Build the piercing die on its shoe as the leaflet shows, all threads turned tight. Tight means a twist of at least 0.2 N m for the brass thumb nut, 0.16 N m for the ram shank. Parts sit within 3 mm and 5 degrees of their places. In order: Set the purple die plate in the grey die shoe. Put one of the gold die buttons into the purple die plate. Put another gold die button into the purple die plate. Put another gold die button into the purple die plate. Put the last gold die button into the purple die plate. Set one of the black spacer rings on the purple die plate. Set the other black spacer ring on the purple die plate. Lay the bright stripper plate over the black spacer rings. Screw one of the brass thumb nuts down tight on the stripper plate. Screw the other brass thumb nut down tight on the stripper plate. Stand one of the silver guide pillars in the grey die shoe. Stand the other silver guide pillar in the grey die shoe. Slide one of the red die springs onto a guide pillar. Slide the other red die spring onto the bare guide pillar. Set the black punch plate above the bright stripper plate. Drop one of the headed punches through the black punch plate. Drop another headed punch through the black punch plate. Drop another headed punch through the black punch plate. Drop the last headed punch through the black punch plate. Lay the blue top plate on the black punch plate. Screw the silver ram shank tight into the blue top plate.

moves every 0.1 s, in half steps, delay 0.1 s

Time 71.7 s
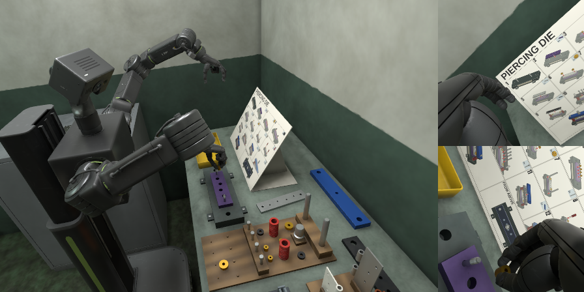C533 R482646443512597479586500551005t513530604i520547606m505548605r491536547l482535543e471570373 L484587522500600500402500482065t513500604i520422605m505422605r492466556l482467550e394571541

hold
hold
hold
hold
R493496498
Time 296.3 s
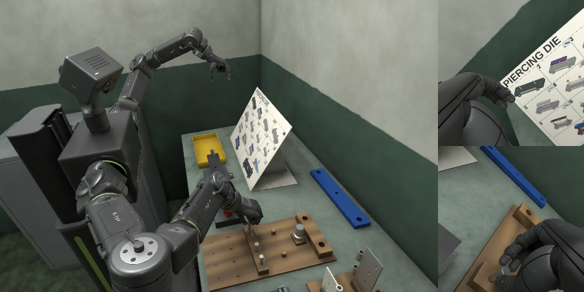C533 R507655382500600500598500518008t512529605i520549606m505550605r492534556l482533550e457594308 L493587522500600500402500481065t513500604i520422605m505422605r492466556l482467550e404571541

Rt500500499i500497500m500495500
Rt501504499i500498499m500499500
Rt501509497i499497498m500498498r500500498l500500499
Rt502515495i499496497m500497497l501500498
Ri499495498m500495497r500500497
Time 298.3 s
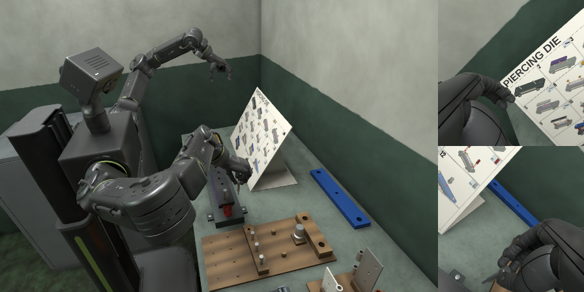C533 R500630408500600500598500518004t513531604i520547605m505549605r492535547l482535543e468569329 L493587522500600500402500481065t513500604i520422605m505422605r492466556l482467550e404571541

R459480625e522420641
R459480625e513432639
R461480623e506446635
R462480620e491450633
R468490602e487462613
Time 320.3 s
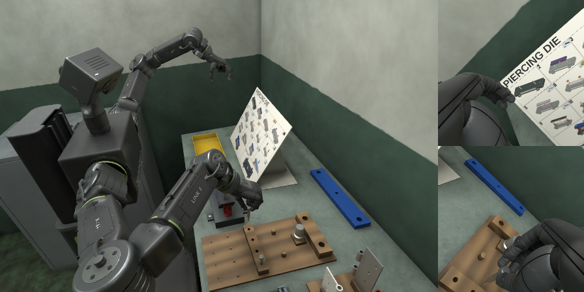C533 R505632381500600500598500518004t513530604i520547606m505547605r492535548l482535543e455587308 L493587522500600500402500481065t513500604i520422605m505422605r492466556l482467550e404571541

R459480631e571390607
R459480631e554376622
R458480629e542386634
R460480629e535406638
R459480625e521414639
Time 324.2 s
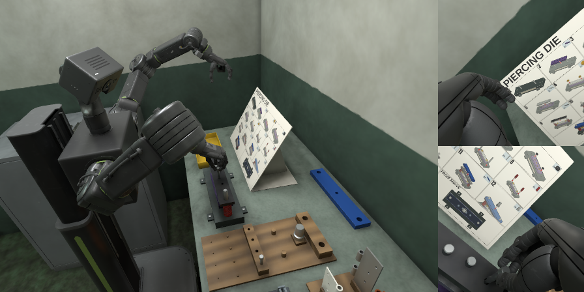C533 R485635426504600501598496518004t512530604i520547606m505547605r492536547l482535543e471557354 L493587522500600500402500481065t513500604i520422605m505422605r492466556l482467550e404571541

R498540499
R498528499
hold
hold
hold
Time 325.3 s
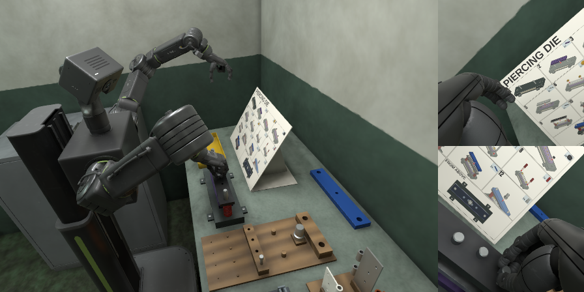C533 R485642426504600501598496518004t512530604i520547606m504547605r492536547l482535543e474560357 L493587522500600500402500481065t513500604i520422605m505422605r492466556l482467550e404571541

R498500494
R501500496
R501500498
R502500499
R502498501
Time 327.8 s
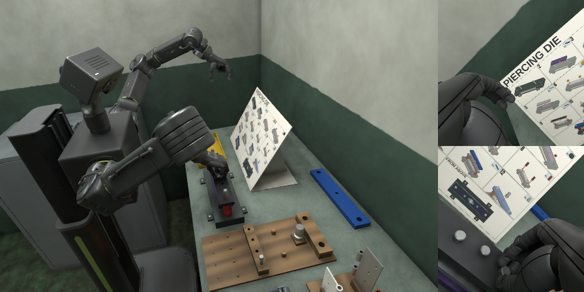C533 R485643426504600501598496518009t512528605i520549606m504549606r492536547l482535543e475561358 L493587522500600500402500481065t513500604i520422605m505422605r492466556l482467550e404571541

R498456494t501493500i500509500m500508500r500500503l501498502e478476479
R502430485t501495500i500507500r500499503l500498504e464466458
R507414471m501503500r500498505l500499503e454466436
R520422443r500499504l500500502e453486403
R531442415501500502500l500500501e453510380
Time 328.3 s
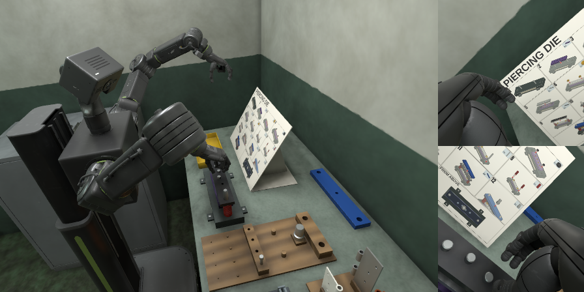C533 R486632423504600501598496518023t513522605i520557606m505557606r492534552l482533546e468556348 L493587523500600500402500481065t513500604i520422605m505422605r492466556l482467550e404571541

R539478392r500500502l500500501e458538368
R544506378499500502500r500500502l500500501e458558366
R545526374l500500501e457576371
R545532374l501499503
R545536376499500502500e449610381
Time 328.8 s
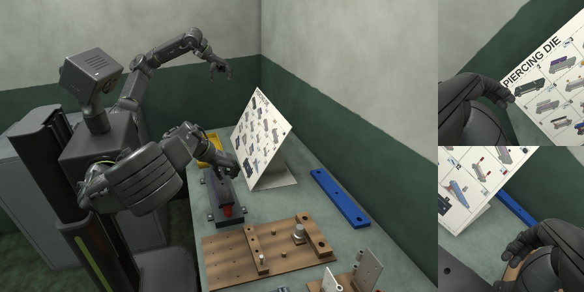C533 R494630401503600502598497518023t513521605i520557606m505557606r492534555l482533548e458568320 L493587522500600500402500481065t513500604i520422605m505422605r492466556l482467550e404571541

R545536376l500500501e443626391
R545538374e438634407
R545538374e429626422
R546538373498500501500e428612441
R545536374496500501500
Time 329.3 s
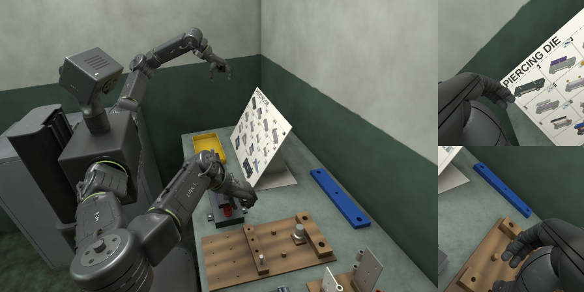C533 R504637375501600502598499519023t513521605i520557606m505557606r492534555l482533550e445594301 L493587522500600500402500481065t513500604i520422605m505422605r492466556l482467550e404571541

R541534383
R535528399
R526522427498502501500
R516514450
R508506475
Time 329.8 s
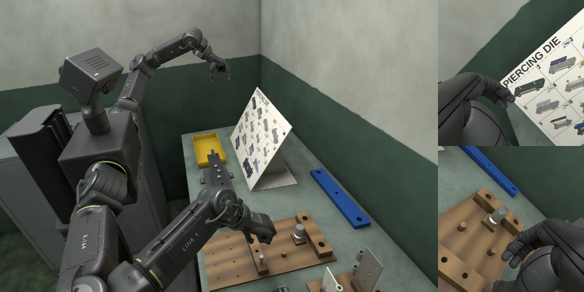C533 R512644354500600501598500519023t513521605i520557606m505557606r492534555l482533550e435604296 L493587522500600500402500481065t513500604i520422605m505422605r492466556l482467550e404571541

hold
R499498498
hold
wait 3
R499498502
hold
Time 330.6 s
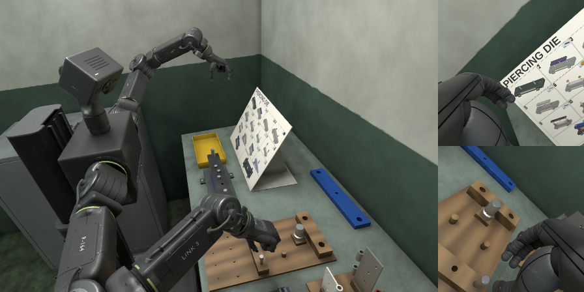C533 R512644352500600500598500518023t513521605i520557606m505557606r492534555l482533550e434604296 L493587522500600500402500481065t513500604i520422605m505422605r492466556l482467550e404571541

R499498502
hold
hold
R498520501
R496542501500498500500
R496558501
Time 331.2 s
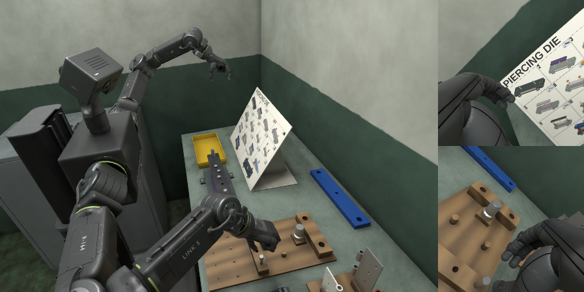C533 R513647352500600500598500518023t513521605i520557606m505557606r492534555l482533550e434605296 L493587522500600500402500481065t513500604i520422605m505422605r492466556l482467550e404571541

R498558501
R498542501
R498524501t500503500i500495500m500497500
Rt500506500i500493500m500494500
R498504499i500493500
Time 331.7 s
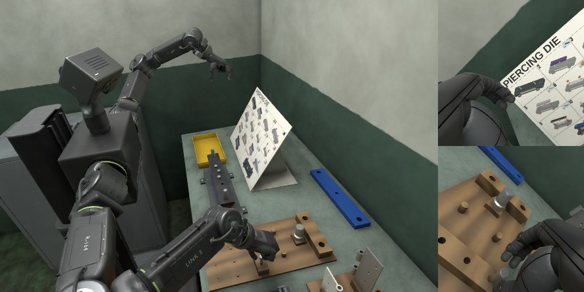C533 R512655353500600500598500519018t513524605i520554606m505554606r492534555l482533550e435605296 L493587522500600500402500481065t513500604i520422605m505422605r492466556l482467550e404571541

Rt500505500i500493500m500494500
Rt500505500i500493500m500494500
Rt500505500i500493500m500494500
Rt500500499i500496499
Rt500506498i499496498m500498498l501500500
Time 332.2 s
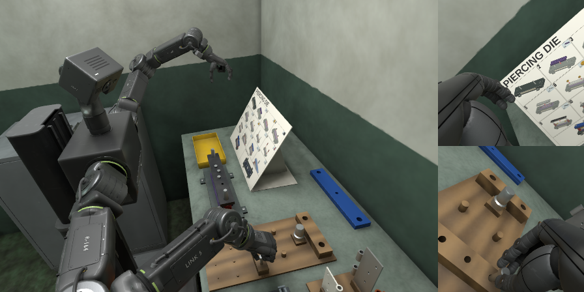C533 R512655352500600500598500519007t513528605i520546607m506548606r492534555l482533550e434605296 L493587522500600500402500481065t513500604i520422605m505422605r492466556l482467550e404571541

Rt501511496i499496498m499497497r500500498l501500499
Rt502516495i499495498m499496497l501500498
Rt502514496r500500497
R498498501t501512496i498494497m500494497l500500498
Rt501510497m500493497r500500498l500500498
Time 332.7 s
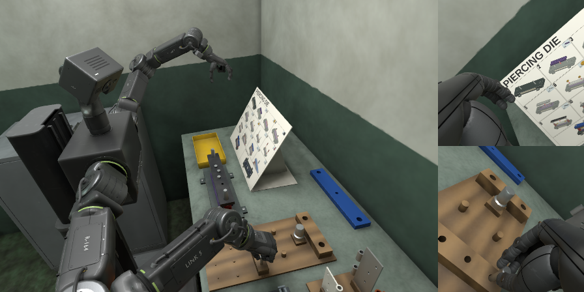C533 R512655352500600500598500519004t513530604i521545606m505548605r492534552l482533547e434605296 L493587522500600500402500481065t513500604i520422605m505422605r492466556l482467550e404571541

Rr500500498
R498494501r500500498l500501498
R498482501
R498462501t501511496i499494498r500500498l500501498
R497438505
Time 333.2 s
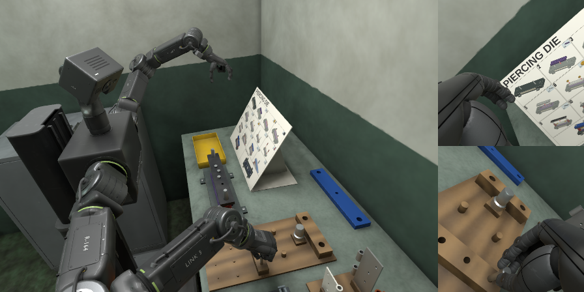C533 R512653352500600500598500519004t513530604i520545605m505548605r492534550l482534545e434605296 L493587522500600500402500481065t513500604i520422605m505422605r492466556l482467550e404571541

R495416512
R489414534r500501498l500501499
R481424567
R471444599
R466458619
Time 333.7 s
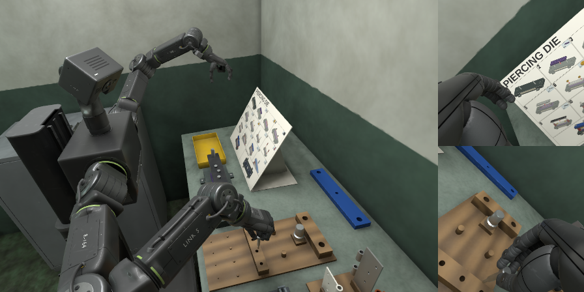C533 R511639359500600500598500519004t513530604i521545605m505548605r492535548l482535543e437602297 L493587522500600500402500481065t513500604i520422605m505422605r492466556l482467550e404571541

R464468626r499501499
R464470628e587426559
R462472628e588420573
R462470628e584410587
R462470628e573394602
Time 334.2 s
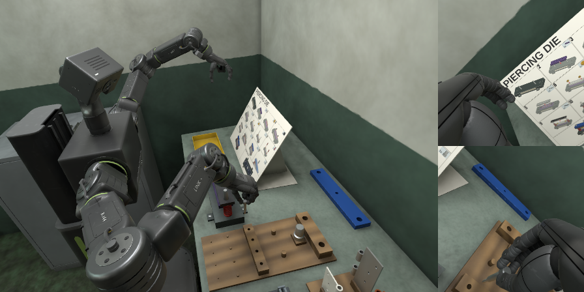C533 R504632385500600500598500519004t513530604i521545605m505548605r491536547l482535543e454588307 L493587522500600500402500481065t513500604i520422605m505422605r492466556l482467550e404571541

R464470628e559384619
R463472624e543382627
R465472622e533400628
R470484602e528432611
R478502572
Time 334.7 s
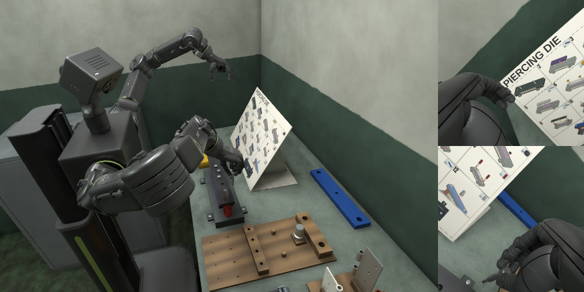C533 R496626414500600499598500519004t513530604i521545605m505548605r491536547l482535543e467562336 L493587522500600500402500481065t513500604i520422605m505422605r492466556l482467550e404571541

R486514541
R492516517
R495508505
hold
hold
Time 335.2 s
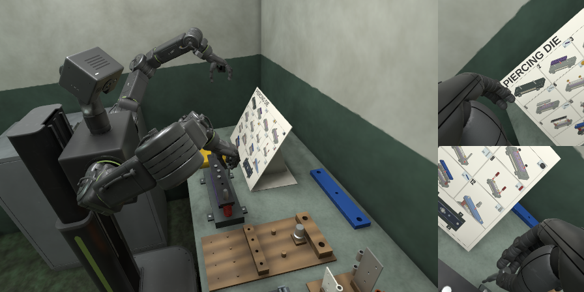C533 R495628419500600500598500519004t513530604i521545605m505548605r491536547l482535543e470561342 L493587522500600500402500481065t513500604i520422605m505422605r492466556l482467550e404571541

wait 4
R499500496
hold
R499500496
hold
hold
R484502496498502499500
R471506493495502497500e491480513
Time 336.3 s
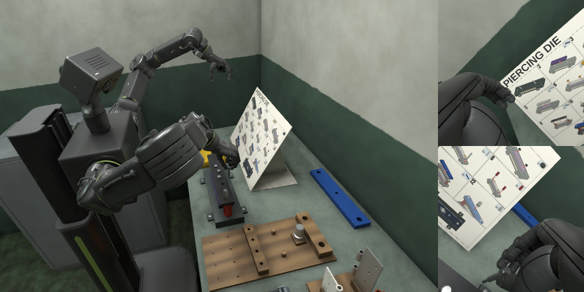C533 R495629419500600500598500519004t513530604i521545605m505548605r491536547l482535543e470562341 L493587522500600500402500481065t513500604i520422605m505422605r492466556l482467550e404571541

R459508495e481466522
R459508495495500497500e482466524
R470508496496500499500
R484508496
R495508497
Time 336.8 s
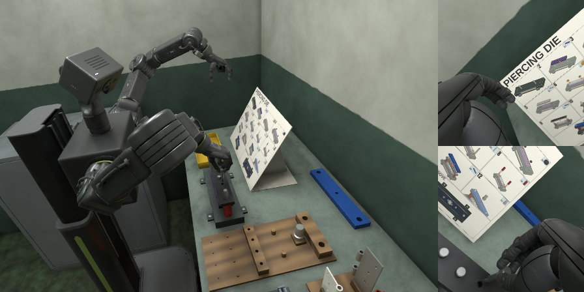C533 R488631418502600496598499518004t513530604i521545605m505548605r491536547l482535543e467556345 L493587522500600500402500481065t513500604i520422605m505422605r492466556l482467550e404571541

R499506498
R498508499
R498512499
R497522497
R499534498
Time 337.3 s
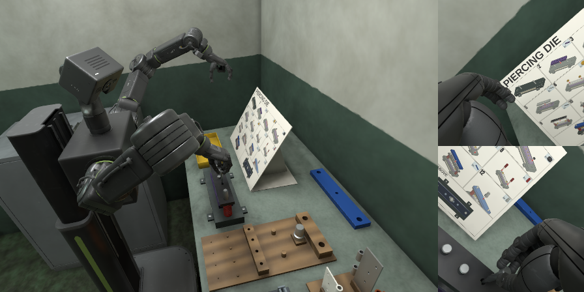C533 R488633418501600496598499518004t513530604i521545605m505548605r491536547l482535543e468557346 L493587522500600500402500481065t513500604i520422605m505422605r492466556l482467550e404571541

R499544498
R498548499
R498544499
R498534499
R497520497
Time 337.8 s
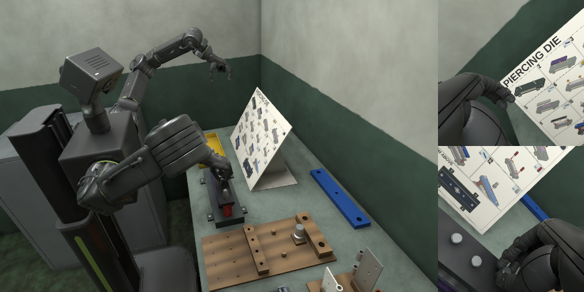C533 R488642418501600496598499518004t513530604i521545605m505548605r491536547l482535543e473562349 L493587522500600500402500481065t513500604i520422605m505422605r492466556l482467550e404571541

R497510497
hold
Rm500492496
hold
hold
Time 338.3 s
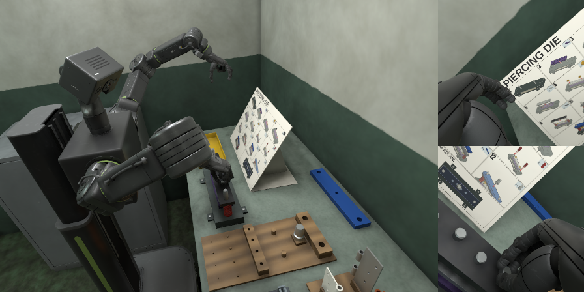C533 R488643418501600496598499518004t513530604i521544605m506548605r491536547l482535543e474562349 L493587522500600500402500481065t513500604i520422605m505422605r492466556l482467550e404571541

R499500498t501506498i499497499m500496498
Rt500501500i500501500m499500500
Rt500499500m499501500
Rt500499500i500502500m500502500
R498500499t500498500i500502500m500502500
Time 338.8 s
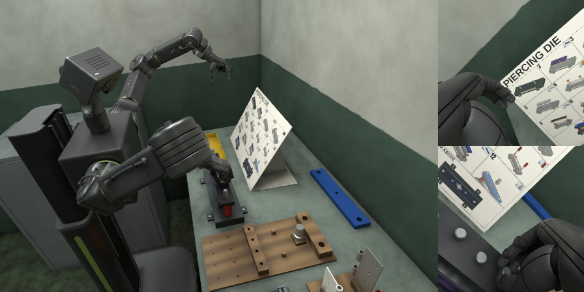C533 R488643418501600496598499518007t512528604i521546605m505550605r491536547l482535543e474562349 L493587522500600500402500481065t513500604i520422605m505422605r492466556l482467550e404571541

R498498499t500498500i500503500m500503500
R498484499t500493500i500510500m500507500r500500502l500499502e489488499
R499468498r500499503e481480493
R499458498t500496500i499507500r500498506l501498505
R498460499r500500504l500499503
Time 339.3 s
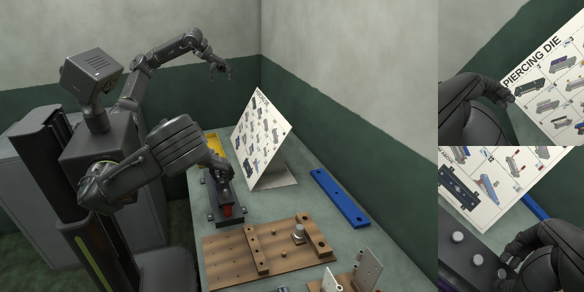C533 R488640418501600496598499518022t512521604i521556605m505557605r491534550l482534546e471560349 L493587522500600500402500481065t513500604i520422605m505422605r492466556l482467550e404571541

R498472499r500500502l500500503
R499484498r500500502l500500501
R499492498l500500501
Rl501500501
Rr500500502
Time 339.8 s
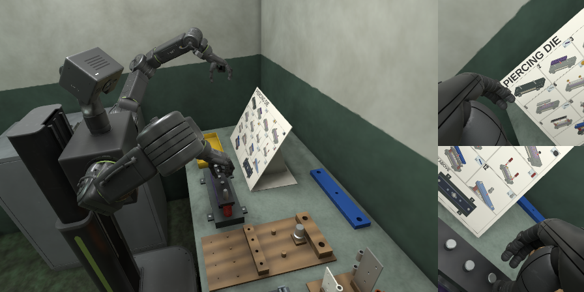C533 R488636418501600496598499518023t512521604i520557605m505557605r491534554l482533549e470558347 L493587522500600500402500481065t513500604i520422605m505422605r492466556l482467550e404571541

hold
Rl500500501
hold
Rl500499501 B503497500
B513489499
B525479499
B535471498
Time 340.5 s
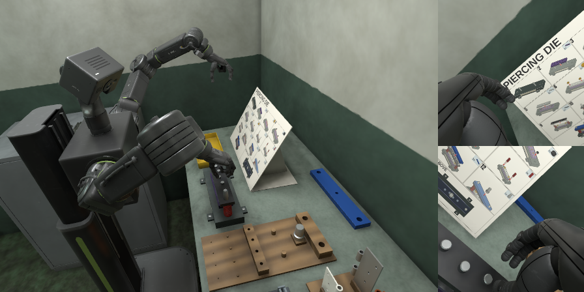C533 R492635415502600496598499518023t512521604i520557605m505557605r491534555l482533550e475559344 L497586520500600499402500482065t513500604i520422605m505422605r492466556l482467550e410571538

B539467498
B536470498
B526478499
B513490499
hold
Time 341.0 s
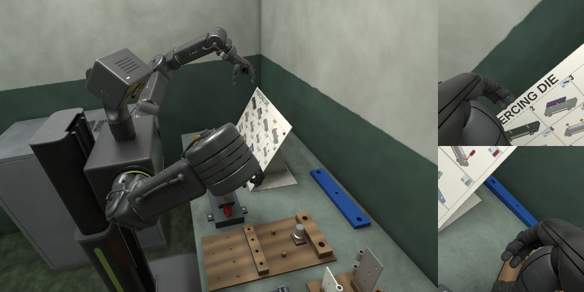C533 R512637404501600497598500518023t512521604i520557605m505557605r491534555l482533550e492558334 L518587508499600500402499482065t513500604i520422605m505422605r492466556l482467550e427571529

hold
hold
hold
hold
hold
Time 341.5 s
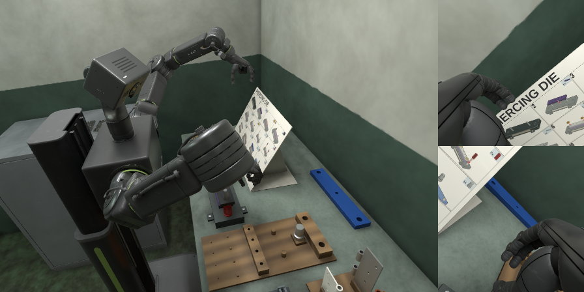C533 R510636405501600496598500517023t512521604i520557605m505557605r491534555l482533550e491558334 L516587509500600500402500482065t513500604i520422605m505422605r492466556l482467550e427571529

hold
hold
hold
hold
hold
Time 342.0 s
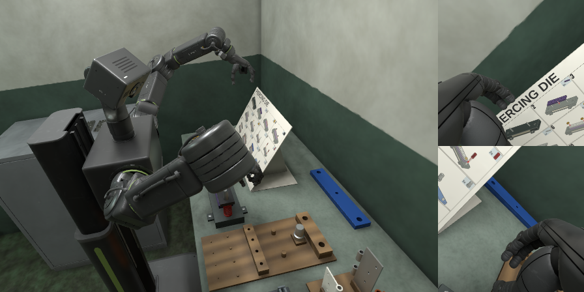C533 R510636405501600496598499517023t512521604i520557605m505557605r491534555l482533550e492558334 L516587509500600500402500482065t513500604i520422605m505422605r492466556l482467550e427571529

Rt510505500i501508501m500503501r500500501
Rt532519494i502528498m500520503r500500513l500500502
Rt542535482i502549488m500547498r498516537l498505522
Rt533547469i501549481m499559486r494557542l490532537
Rt505550462i500533482m498546482r494584515l482562523
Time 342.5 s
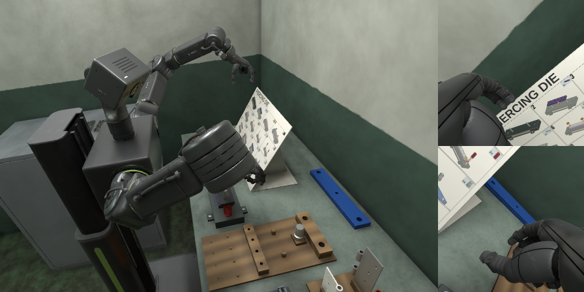C533 R510636405501600496598499517037t556552590i522602597m505601605r489549593l481538573e492558334 L516587509500600500402500482065t513500604i520422605m505422605r492466556l482467550e427571529

Rt491535473i500515488m498524485r496568493l485564500
Rt494516485i500505495l495538489
Rt498502498i498494505m500498501r500507494l500511492
Rt500489507i493470519m499466515r501484510l501500500
Rt491477512i492443521m500427503r503445512l505472511
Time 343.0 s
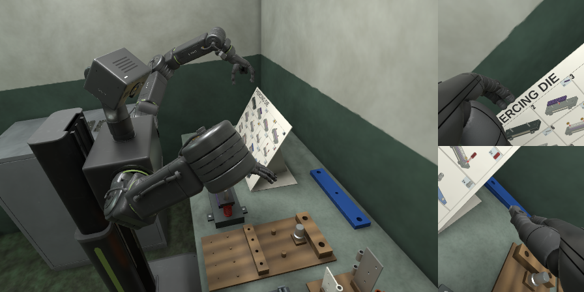C533 R510636405501600496598499517017t550582566i519608593m503615597r486613589l466598577e492558334 L516587509500600500402500482065t513500604i520422605m505422605r492466556l482467550e427571529

Rt480467508i495436512m502421473r505422484l512442499
Rt471463499i499451501m503448458r505437462l514441477
Rt479474494i501475497r503471461l507463465
Rt487485496l505489474
Rt494496496i500496499m500500496r501499494
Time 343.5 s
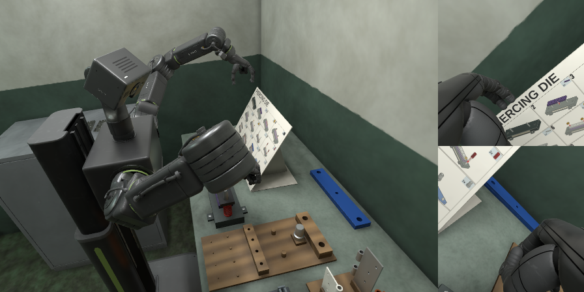C533 R510636405501600496598499517000t521539571i514543605m506537564r492533560l480533554e492558334 L516587509500600500402500482065t513500604i520422605m505422605r492466556l482467550e427571529

R499500498t497498498r500500495l501500496
R511502495500498500500
R529504492498496499500t499499499
R556508486496494499500t499499499
R582514481495490497500
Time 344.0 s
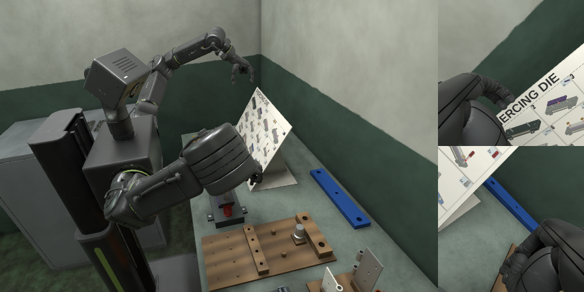C533 R514637404501600495598499519000t518537568i514540605m505537563r492533556l481533550e492560333 L516587509500600500402500482065t513500604i520422605m505422605r492466556l482467550e427571529

R605518475493488496500t500500499e512532478
R617520473493486496500e518542476
R625520471491484496500e525554478
R627522471491484496500
R629522470492484494500e529564486
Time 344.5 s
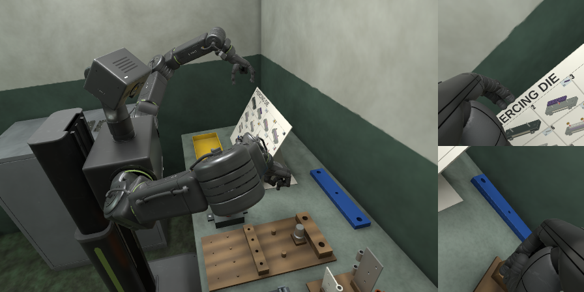C533 R538641399503599490596500529000t518537568i514540605m505537563r492533555l481533550e496569328 L516587509500600500402500482065t513500604i520422605m505422605r492466556l482467550e427571529

R629522470492486494500e528560496
R629522470492486494500e527552507
R629522470490486494500e526542520
R629522470490484494500e529540531
R629522472492484494500e531544537
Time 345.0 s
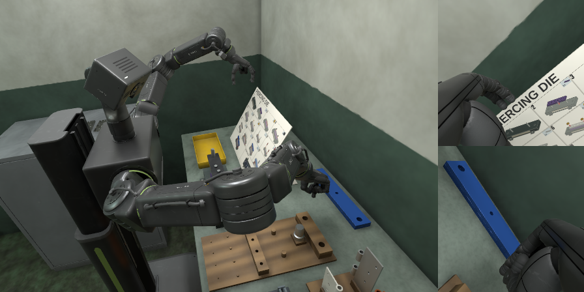C533 R562645394507599484593500538000t518537568i514540605m505537563r492533555l481533550e501577329 L516587509500600500402500482065t513500604i520422605m505422605r492466556l482467550e427571529

R629522472492484494500e531546545
R625522473492484494500e534552555
R615518474492486494500
R600516478495488495500
R574510483496492495500
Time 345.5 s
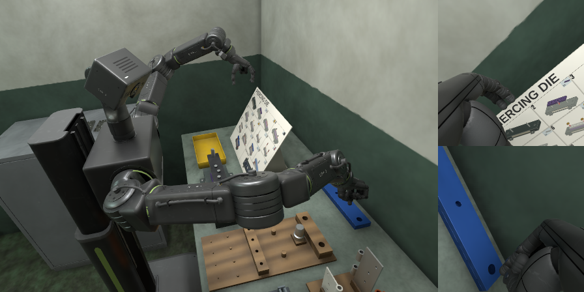C533 R590650388511597479588501548000t518537568i514540605m505537563r492533555l481533550e508589340 L516587509500600500402500482065t513500604i520422605m505422605r492466556l482467550e427571529

R549508488497494497500
R525504493
hold
hold
hold
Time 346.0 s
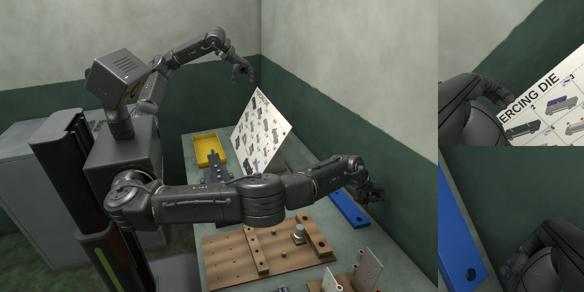C533 R597651386513597478586500551000t518537568i514540605m505537563r492533555l481533550e510594344 L516587509500600500402500482065t513500604i520422605m505422605r492466556l482467550e427571529

hold
hold
hold
R498496501
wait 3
R496514499
R494532500
